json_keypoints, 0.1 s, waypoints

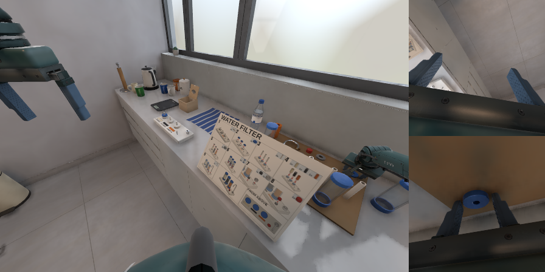R 510 -717 25, 26 -43 -87, 84 54 -1, 49. L 379 317 419, 0 0 -100, 0 100 0, 110. Base. Camera 116 -1 563, 79 -1 -62, -1 -100 0
{"right": {"points": [477.8, -666.3, 128.9, 480.4, -736.1, 25.3, 538.7, -698.7, 24.8]}, "left": {"points": [379.2, 316.6, 539.4, 379.3, 381.6, 419.4, 379.4, 251.6, 419.5]}, "base": [0.0, 0.0, 0.000]}

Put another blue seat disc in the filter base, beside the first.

{"right": {"points": [478.8, -667.2, 129.6, 488.6, -730.7, 25.2, 530.5, -703.9, 24.7]}, "left": {"points": [379.7, 316.0, 538.7, 379.8, 380.9, 418.6, 379.8, 250.9, 418.7]}, "base": [-0.2, 0.0, 0.000]}
